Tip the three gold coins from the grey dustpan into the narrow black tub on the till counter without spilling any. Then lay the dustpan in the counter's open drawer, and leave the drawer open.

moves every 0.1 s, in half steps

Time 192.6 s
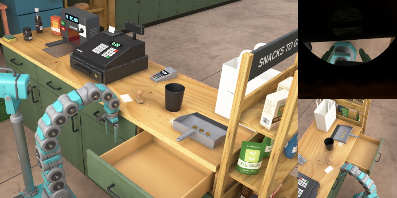C530 R463787627500600500560500420080e414714594

hold
R502494498
R500484498e500484500
R500468500e500466500
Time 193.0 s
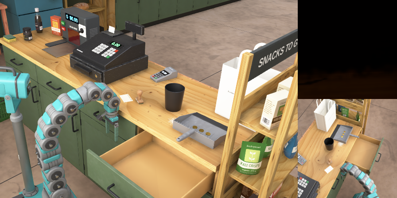C530 R463784627500600500560500420080e413713594

R500456500e500456500
R500448498e500454500
R500446498e500456500
R500454498e500460500
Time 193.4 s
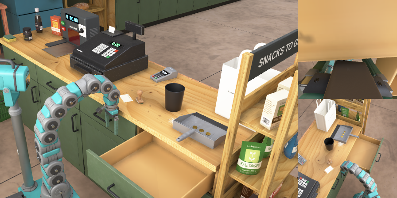C530 R463773627500600500560500420080e413703594

R500464498e500462500
R500464498e500460500
R500460500e500458500
R500460500e500458500
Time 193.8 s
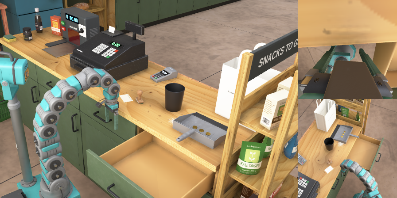C530 R463764627500600500560500420080e413694594

R500468498e500460500
R502482498e500474500
hold
hold
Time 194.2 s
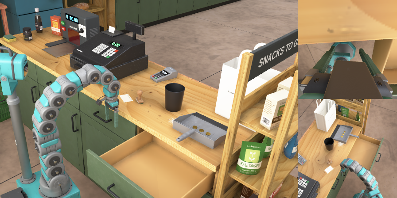C530 R463762627500600500560500420080e414688594

hold
hold
R502496498500500500470
R513482489504502496500
R527464478507502492500
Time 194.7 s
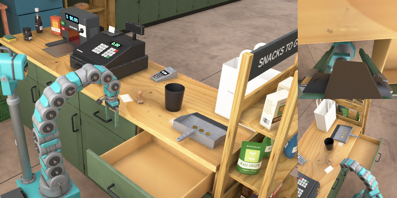C530 R465760626501600501560500420079e414688593

R540446467509504485500
R550436461511506481500
R557432456511506481500
R567428458513506479500
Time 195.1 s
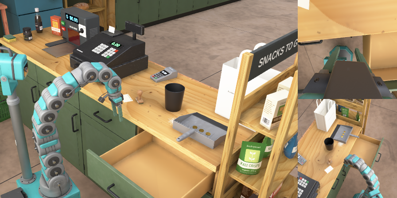C530 R475746618514599509557499418050e413686585

R576432463513506477500
R584438469513508477500
R593448478513508477500
R599454486511506477500
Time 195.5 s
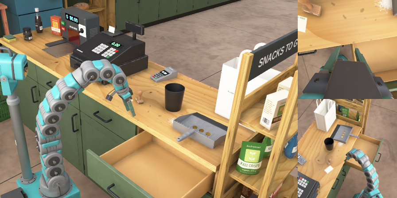C530 R493733611530594517552499415050e419685580

R602460492511506477500
R606466495511508477500
R608468495511508477500
R608472497511506477500
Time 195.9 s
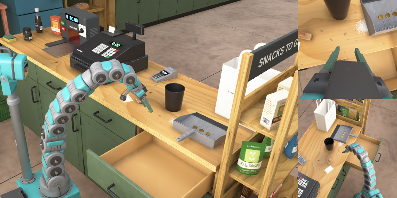C530 R516725609545587522547498412050e431687580

R608476499511506477500
R608478503511506477500
R609480505511506479500
R607486505511506479500
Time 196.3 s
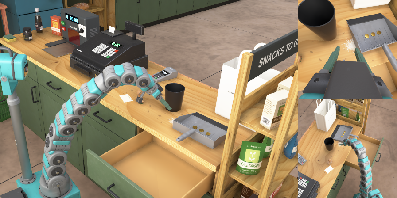C530 R540720609557578526544498410050e446692583

R601492508511506479500
R587498513511504483500
R565500512507504488500
R543500509505502490500
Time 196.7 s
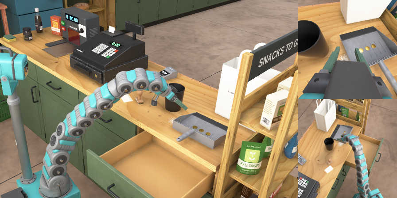C530 R559720611566569529540500408050e459699587

R520498507
hold
hold
hold
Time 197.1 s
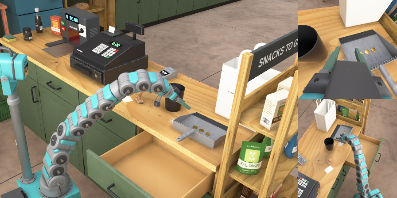C530 R562720612568567530540500408050e460700587

hold
hold
hold
R498496498
hold
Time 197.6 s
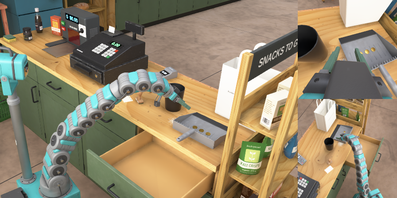C530 R562720612568567530540500408050e460700587

hold
hold
R494518498
R492540499
R492550501
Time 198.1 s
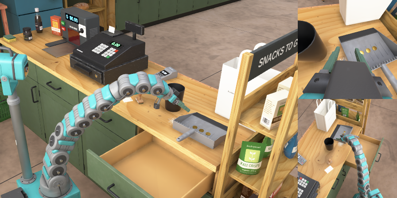C530 R561724612568567530540500408050e457699584

R498556504
R504552504
R508542503
R510532505
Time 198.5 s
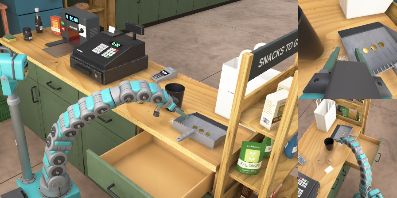C530 R562736613568567530540500408050e455701581

R510528505
R504516502
hold
hold
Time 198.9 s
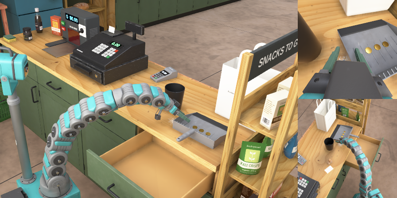C530 R564740613568567530540500408050e457703581

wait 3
R498498500500500500460
R498498498500500500460
R498498498500500500460
hold
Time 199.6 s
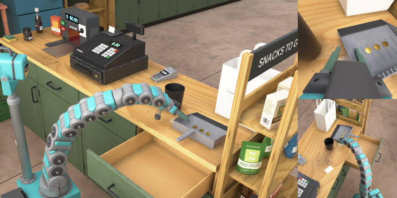C530 R564740613568567530540500408044e457702581

R498498500500500500460
R500498500500500500465
hold
hold
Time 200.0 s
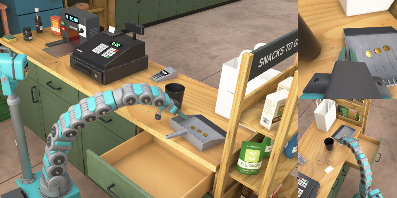C530 R564740613568567530540500408010e457703581

hold
hold
hold
hold
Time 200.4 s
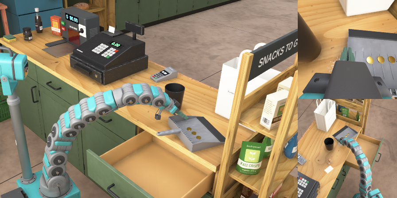C530 R564740613568567530540500408003e457703581

R496474504504502498500
R493446508508502496500
R487422517513504491500
R484408525519506487500
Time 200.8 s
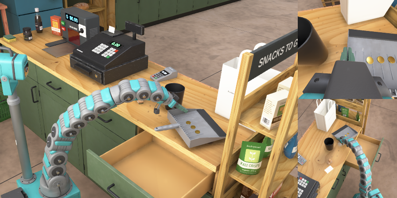C530 R562728616571561534538507408003e455700581

R484400529523508485500
R482402531525508484500
R482402535525508484500
R480400535527506482500
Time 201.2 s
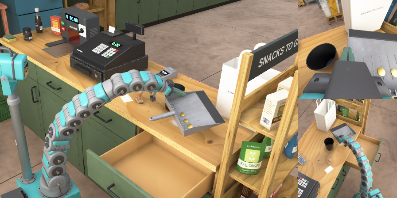C530 R559706624580546540533522408003e448696582

R478404539527506484500
R476406540527506484500
R477406544527504484500
R475408544527504486500
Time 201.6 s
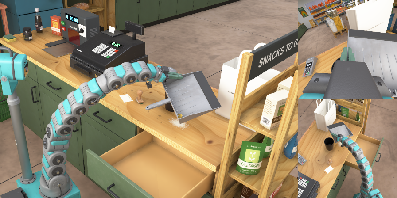C530 R554686633585527545533538414003e442692585

R477408544529504486500
R475410546529504484500
R473412546529502484500
R473412544529502484500
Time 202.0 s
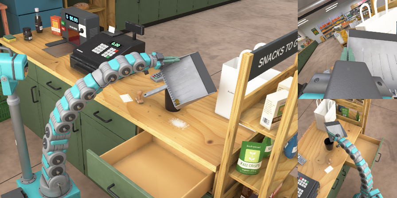C530 R549667644588508547536554424003e437690590

R475416542529502486500
R475420544529500486500
R477428544531498486500
R477436546531498488500
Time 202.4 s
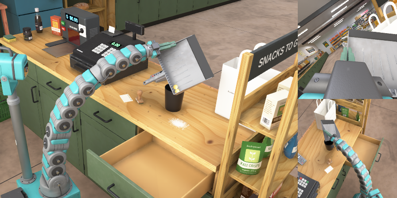C530 R544650654588488546541567438003e434689598

R481448545531496490500
R485462549530494492500
R493478547528492496500
R497490544526490498500
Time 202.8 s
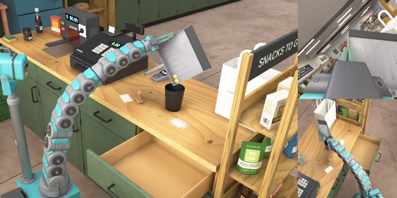C530 R542644665585475546546578457003e435690607

R498494532522492499500
R497500522514494499500
R497498508
hold
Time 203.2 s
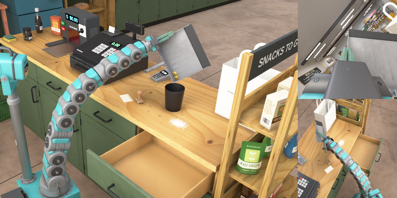C530 R542644670583470547548581466003e435692610

hold
R500498498
R500498496502500498500
R495496484508500496500
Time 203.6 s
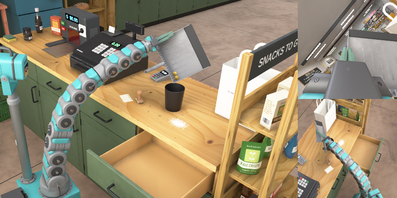C530 R542644669583469546549581467003e435692610

R490494471512500493500
R485492461516500493500
R487500461518500495500
R487496457518502493500
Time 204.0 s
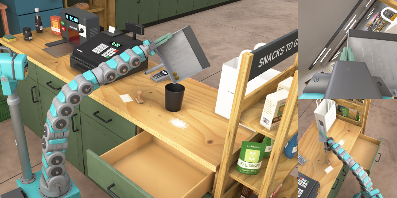C530 R539643662581459542553582477003e432691605

R485496457518502493500
R483494455518500493500
R485498457518500493500
R485496459519500491500e487508487
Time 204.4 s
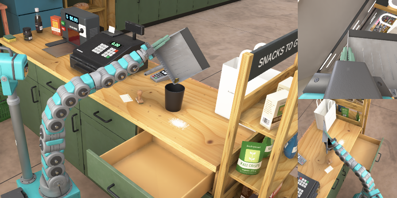C530 R535643652579450536557581488003e428692599

R485498459520500493500e487506489
R483498457518500493500e491506483
R483498455518500493500e493506480
R487506459518500493500e497510482
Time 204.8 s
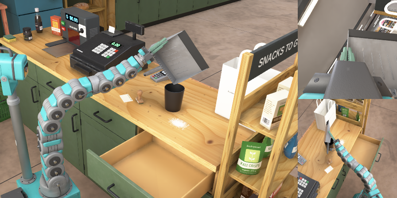C530 R532644643576442529561579499003e425693596

R485504459519502491500e499510482
R483506459520500493500e497510482
R483508459518500493500e497510482
R486502463516500493500
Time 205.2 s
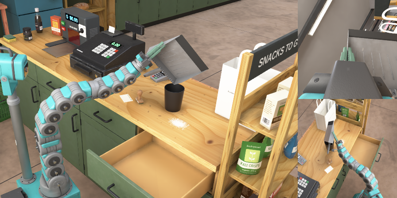C530 R529646635573434520565575509003e424696591

R490504473514500495500
R495502484
hold
R500498498502500498500
